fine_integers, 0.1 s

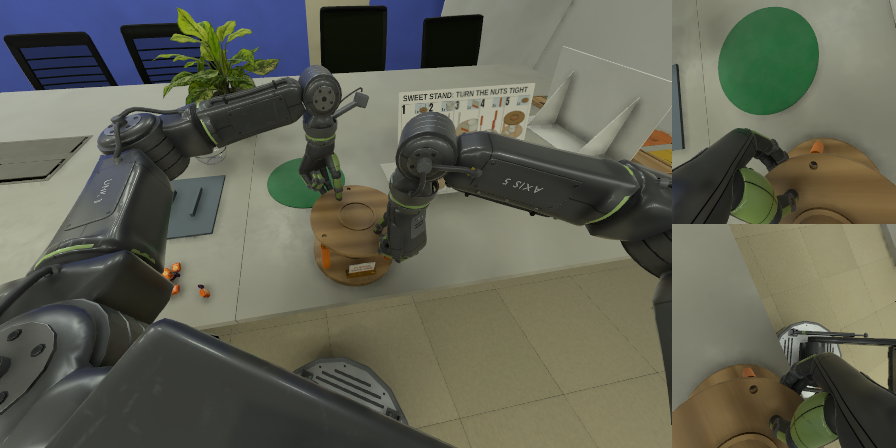R 383 30 138, 28 51 -81, -44 -68 -59, 19, tips 14 32 124, 23 68 124, 6 63 124, -10 43 56, -22 42 51. L 463 164 139, -36 -50 -79, -40 -68 61, 17, tips 15 -34 123, 24 -68 125, 6 -63 124, -10 -43 56, -22 -42 51. Base. Head 20 50. Camera 95 28 509, 60 22 -77, 34 -94 0
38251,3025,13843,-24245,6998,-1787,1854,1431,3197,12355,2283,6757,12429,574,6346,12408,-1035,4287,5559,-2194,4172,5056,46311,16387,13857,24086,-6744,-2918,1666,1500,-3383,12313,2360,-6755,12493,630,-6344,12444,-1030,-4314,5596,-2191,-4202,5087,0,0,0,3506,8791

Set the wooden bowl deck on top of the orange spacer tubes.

38248,3015,13214,-24386,7094,-1751,356,1941,4209,12112,2180,5857,12197,543,5576,12039,-1070,4235,5594,-2154,4170,5063,46386,16263,13317,24140,-6873,-2913,171,1397,-3933,12162,2274,-5864,12319,618,-5675,12102,-1070,-4272,5546,-2150,-4198,5084,-4,6,0,3507,8788
